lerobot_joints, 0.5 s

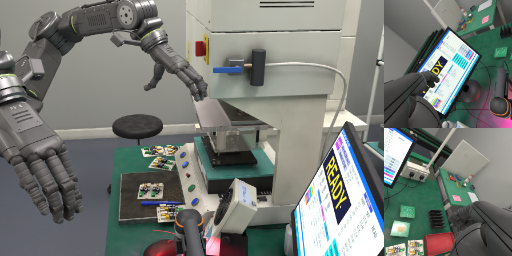R joints 150 9 -116 92 114 -69 73, 475 36 498, 0 0 -100, 100 0 0, 81, tips 13 -10 103, 18 89 104, 3 90 105, -11 90 102, -24 88 86. L joints 45 134 -26 113 126 -63 3, 329 459 484, 1 1 -100, -100 -4 -1, 81, tips 13 32 89, 17 -110 89, 3 -110 91, -11 -111 88, -25 -104 71. Torso joints 725. Camera 871 -206 761, -55 75 -38, 81 59 0
{"right_j1.pos": 150.0, "right_j2.pos": 9.3, "right_j3.pos": -116.0, "right_j4.pos": 91.6, "right_j5.pos": 113.8, "right_j6.pos": -69.0, "right_j7.pos": 72.6, "right_grip.pos": 100, "right_thumb_x.pos": 12.5, "right_thumb_y.pos": -10.3, "right_thumb_z.pos": 103.3, "right_index_x.pos": 17.8, "right_index_y.pos": 89.0, "right_index_z.pos": 104.3, "right_middle_x.pos": 3.3, "right_middle_y.pos": 89.6, "right_middle_z.pos": 105.3, "right_ring_x.pos": -10.6, "right_ring_y.pos": 89.9, "right_ring_z.pos": 102.2, "right_little_x.pos": -23.7, "right_little_y.pos": 87.8, "right_little_z.pos": 85.8, "left_j1.pos": 45.0, "left_j2.pos": 133.6, "left_j3.pos": -26.0, "left_j4.pos": 112.7, "left_j5.pos": 126.1, "left_j6.pos": -63.2, "left_j7.pos": 2.6, "left_grip.pos": 100, "left_thumb_x.pos": 12.6, "left_thumb_y.pos": 31.5, "left_thumb_z.pos": 89.0, "left_index_x.pos": 17.4, "left_index_y.pos": -110.1, "left_index_z.pos": 89.4, "left_middle_x.pos": 3.2, "left_middle_y.pos": -110.3, "left_middle_z.pos": 90.7, "left_ring_x.pos": -10.7, "left_ring_y.pos": -111.3, "left_ring_z.pos": 87.7, "left_little_x.pos": -25.4, "left_little_y.pos": -104.0, "left_little_z.pos": 71.4, "t1.pos": 724.9}

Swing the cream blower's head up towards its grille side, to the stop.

{"right_j1.pos": 149.9, "right_j2.pos": 9.3, "right_j3.pos": -116.0, "right_j4.pos": 91.8, "right_j5.pos": 113.7, "right_j6.pos": -68.9, "right_j7.pos": 72.7, "right_grip.pos": 100, "right_thumb_x.pos": 12.5, "right_thumb_y.pos": -10.3, "right_thumb_z.pos": 103.3, "right_index_x.pos": 17.8, "right_index_y.pos": 89.0, "right_index_z.pos": 104.3, "right_middle_x.pos": 3.3, "right_middle_y.pos": 89.6, "right_middle_z.pos": 105.3, "right_ring_x.pos": -10.6, "right_ring_y.pos": 89.9, "right_ring_z.pos": 102.2, "right_little_x.pos": -23.7, "right_little_y.pos": 87.8, "right_little_z.pos": 85.8, "left_j1.pos": 38.8, "left_j2.pos": 131.0, "left_j3.pos": -39.2, "left_j4.pos": 128.8, "left_j5.pos": 91.1, "left_j6.pos": -38.7, "left_j7.pos": 38.0, "left_grip.pos": 100, "left_thumb_x.pos": 12.8, "left_thumb_y.pos": 31.8, "left_thumb_z.pos": 88.8, "left_index_x.pos": 17.3, "left_index_y.pos": -110.2, "left_index_z.pos": 89.4, "left_middle_x.pos": 3.3, "left_middle_y.pos": -109.7, "left_middle_z.pos": 91.4, "left_ring_x.pos": -10.6, "left_ring_y.pos": -111.4, "left_ring_z.pos": 88.1, "left_little_x.pos": -25.8, "left_little_y.pos": -105.2, "left_little_z.pos": 69.5, "t1.pos": 725.2}
